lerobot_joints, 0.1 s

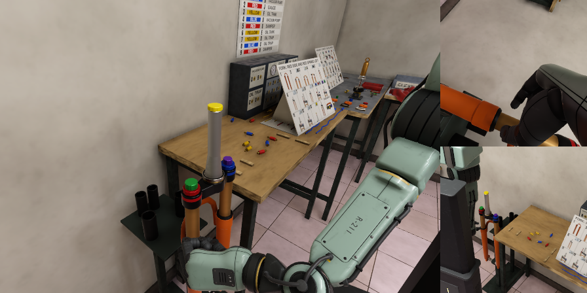R joints -59 7 47 -92 -60 45, 490 230 151, 67 -66 -34, 70 72 0, 21, tips 19 28 148, 20 84 150, 8 53 90, -14 48 79. Torso joints 785. Base. Camera 300 551 622, 35 -80 -48, -91 -42 3
{"j1.pos": -58.7, "j2.pos": 6.7, "j3.pos": 47.0, "j4.pos": -91.7, "j5.pos": -60.1, "j6.pos": 45.3, "grip.pos": 18, "thumb_x.pos": 19.3, "thumb_y.pos": 28.3, "thumb_z.pos": 148.3, "index_x.pos": 19.9, "index_y.pos": 84.3, "index_z.pos": 150.2, "middle_x.pos": 7.9, "middle_y.pos": 52.7, "middle_z.pos": 89.8, "ring_x.pos": -13.5, "ring_y.pos": 48.1, "ring_z.pos": 79.5, "t1.pos": 784.9, "forward.pos": 0.0, "left.pos": 0.0, "turn_left.pos": 0.0}

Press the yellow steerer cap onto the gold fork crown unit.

{"j1.pos": -55.7, "j2.pos": 6.1, "j3.pos": 47.7, "j4.pos": -93.6, "j5.pos": -57.7, "j6.pos": 45.4, "grip.pos": 18, "thumb_x.pos": 18.8, "thumb_y.pos": 28.8, "thumb_z.pos": 148.3, "index_x.pos": 19.3, "index_y.pos": 83.2, "index_z.pos": 150.2, "middle_x.pos": 7.8, "middle_y.pos": 52.9, "middle_z.pos": 90.0, "ring_x.pos": -13.6, "ring_y.pos": 48.1, "ring_z.pos": 79.6, "t1.pos": 784.9, "forward.pos": 0.0, "left.pos": 0.0, "turn_left.pos": 0.0}
